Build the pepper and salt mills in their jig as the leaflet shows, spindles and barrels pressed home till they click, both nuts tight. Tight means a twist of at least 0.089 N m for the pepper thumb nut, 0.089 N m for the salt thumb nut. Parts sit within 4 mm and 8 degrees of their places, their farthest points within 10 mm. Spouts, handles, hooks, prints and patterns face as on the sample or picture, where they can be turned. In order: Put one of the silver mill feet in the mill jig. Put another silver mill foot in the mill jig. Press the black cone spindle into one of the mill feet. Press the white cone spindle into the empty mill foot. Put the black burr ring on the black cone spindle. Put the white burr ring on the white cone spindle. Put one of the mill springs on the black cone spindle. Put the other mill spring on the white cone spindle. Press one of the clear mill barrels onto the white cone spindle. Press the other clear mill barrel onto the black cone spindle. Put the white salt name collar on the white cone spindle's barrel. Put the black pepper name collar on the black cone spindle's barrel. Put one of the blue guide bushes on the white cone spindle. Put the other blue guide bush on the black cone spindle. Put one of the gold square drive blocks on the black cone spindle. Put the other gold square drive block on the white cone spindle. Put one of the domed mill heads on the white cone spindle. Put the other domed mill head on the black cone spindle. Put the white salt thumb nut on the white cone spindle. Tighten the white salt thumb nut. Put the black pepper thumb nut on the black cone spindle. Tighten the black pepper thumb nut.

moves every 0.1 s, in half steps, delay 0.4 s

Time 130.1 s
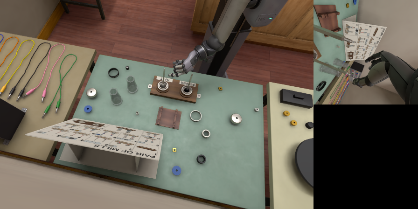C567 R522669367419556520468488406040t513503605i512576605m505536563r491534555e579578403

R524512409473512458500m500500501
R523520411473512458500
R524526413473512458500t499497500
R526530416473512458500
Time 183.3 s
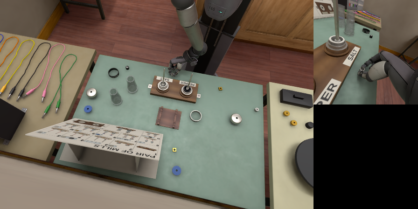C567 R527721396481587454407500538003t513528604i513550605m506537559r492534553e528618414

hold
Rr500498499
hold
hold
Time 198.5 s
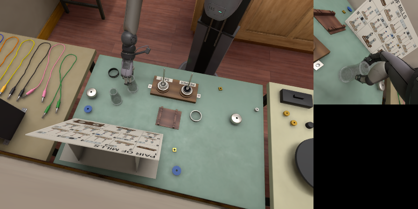C567 R472701373500600500479500402032t513515604i521560605m504560605r491536547e495606447

Rt503534487r500497502
Rr500498501
hold
Ri498482494
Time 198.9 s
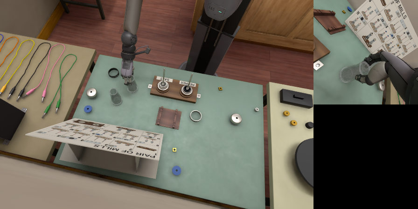C567 R472701373500600500479500402032t513515604i520560605m504560605r492535548e495606446

hold
hold
hold
hold
R502472501
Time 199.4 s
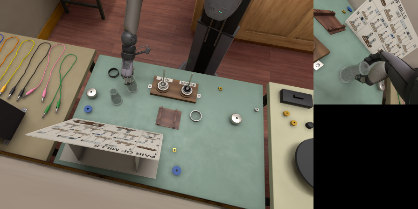C567 R472701373500600500479500402032t513516604i520560605m505560605r492532549e495606446

R504444501500498500500
R515410500500490500500
R525386501500480500500
R537372503500468500500
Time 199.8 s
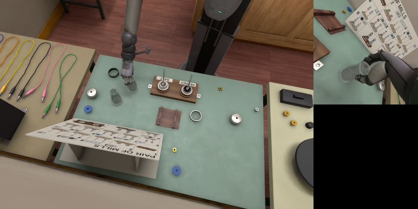C567 R472701373500600500479500402032t512515604i521560605m505560605r492532549e495606446

R544366505500462500500
R555368506500456500500e524446551
R560370508500454500500e525452547
R572374505500452500500e525458541
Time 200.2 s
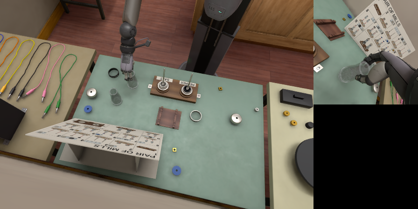C567 R474687373500600500485500401032t512515604i521560605m505560605r492532549e497599450

R580380505500452500500e522464538
R593396503500454500500
R604412502500456500500
R613440499500460500500
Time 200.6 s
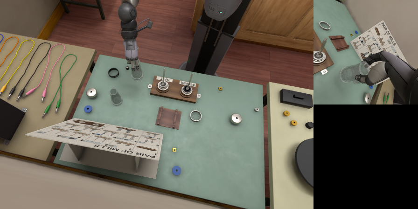C567 R482666374500600499508499400032t512515604i521560605m505560605r492532549e501590458

R614468497502466501500
R598492494502476501500
R575504495500484500500
R547506497
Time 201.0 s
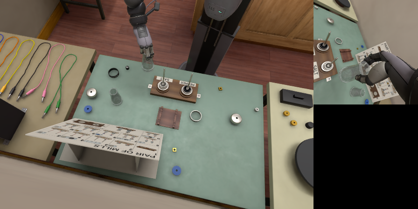C567 R496650374500600499533499406032t512515604i521560605m505560605r492532549e505584463

hold
hold
hold
hold
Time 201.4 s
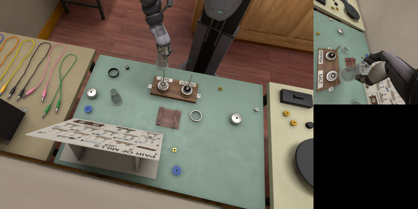C567 R511648374500600500546500411032t512515604i521560605m505560605r492532549e508581463

R503506497
R506512495498500499500
R506518495
R505518497
R502524499
